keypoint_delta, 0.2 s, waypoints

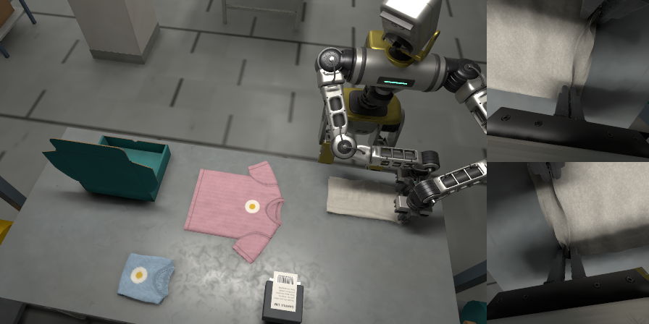R 620 1194 633, -7 100 1, -98 -7 17, 11. L 593 1193 514, 0 100 -1, 99 0 -16, 2. Base. Camera 1207, 0 84 54, 100 0 0

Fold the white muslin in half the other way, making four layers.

R497505500493500501503500500 L500503500497500502505500500 B500500500
